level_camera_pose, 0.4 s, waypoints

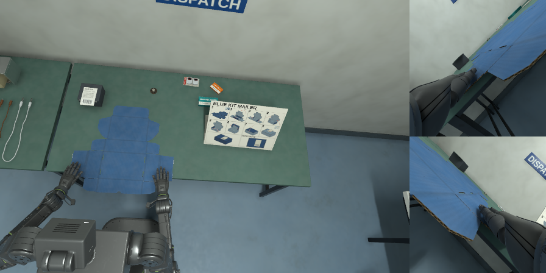R -77 1463 272, -3 95 31, -10 -32 94, 25, tips 46 87 63, 23 121 81, 3 130 85, -15 122 81, -33 102 73. L -535 1463 286, 6 95 32, -17 32 -93, 25, tips 47 -88 62, 22 -121 81, 4 -129 85, -15 -122 81, -33 -101 75. Base. Camera 2227, 11 93 36, 99 -12 0
R481866318497595531490468594025t500500500i500500500m500500500r500500500l500500500 L366866322506595532483532407025t500500500i500500500m500500500r500500500l500500500 B500500500

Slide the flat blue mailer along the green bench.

R477866316497595531490469595023i500499501m501496504r500499501l500499500 L362866320505595531483531406023t500499500i500501501m498504504l499498497
